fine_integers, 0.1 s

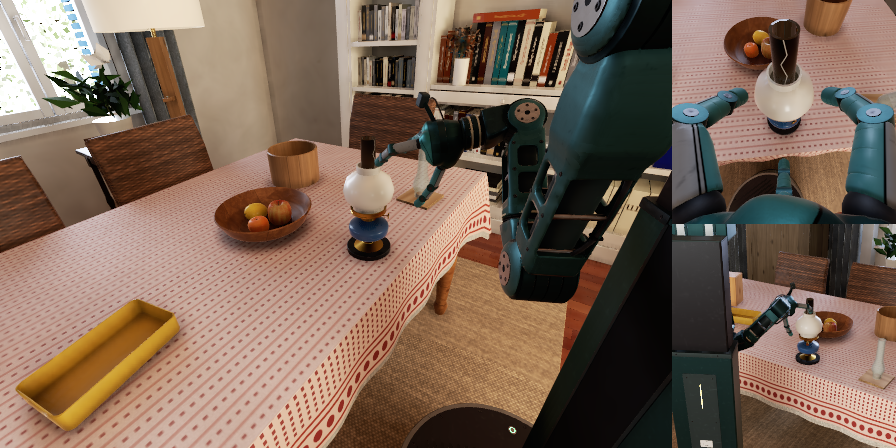R 279 -318 1027, 67 -45 -59, -73 -56 -40, 119, tips 0 -55 152, 49 28 153, -80 46 150. Base. Camera 300 371 1296, 16 -84 -52, -99 -15 -6
27926,-31754,102658,23509,-14651,14141,11885,0,-5483,15235,4884,2820,15260,-7962,4597,14962,0,0,0

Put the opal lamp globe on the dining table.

27667,-31738,102299,23526,-14683,14069,11848,0,-5499,15234,4910,2831,15273,-7923,4549,14959,-9,2,5
